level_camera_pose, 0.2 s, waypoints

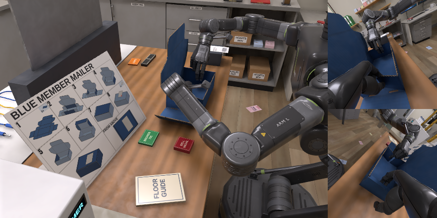R 176 581 1067, -3 100 3, -36 2 -93, 52, tips 15 13 124, 24 80 125, 6 80 125, -10 40 69, -21 39 59. L 105 593 850, 24 95 19, -10 22 -97, 0, tips 10 -46 123, 16 -56 126, 7 -45 62, -10 -42 56, -22 -42 51. Base. Camera 637, 0 59 81, 100 0 0
R544645517497600503464502407052t500500500i500500500m500500500r500500500l500500500 L526648463524595519490522403000t500500500i500500500m500500500r500500500l500500500 B500500500

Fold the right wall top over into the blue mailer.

R544642517501600503465504406052t500499501r499505513 L526652462527595517491520402000t507487494i503518493r500499500l501500500
